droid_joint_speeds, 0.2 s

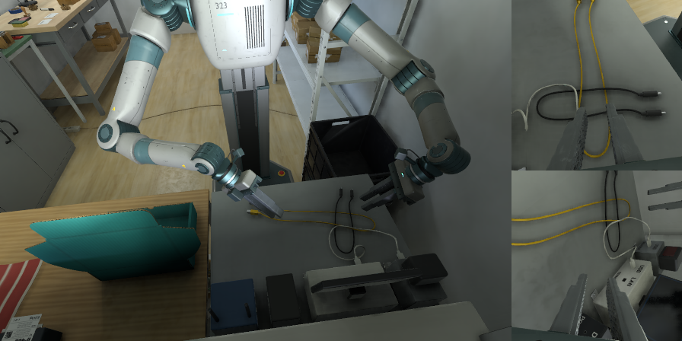R joints 44 31 -64 106 52 -51 -80, 611 25 138, 33 65 -68, 46 52 72, 28. L joints 44 48 -48 77 94 -85 -88, 597 323 104, -14 -52 -84, -97 26 -1, 28. Torso joints 804. Base. Camera 1012 -55 788, -67 5 -74, 13 99 -5

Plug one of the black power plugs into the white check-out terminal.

[0.00, 0.00, 0.00, 0.00, 0.00, 0.00, 0.00, 0.78, 0.10, -0.09, -0.13, -0.04, -0.07, -0.29, -0.52, 0.78, 0.000, 0.000, 0.000, 0.00]
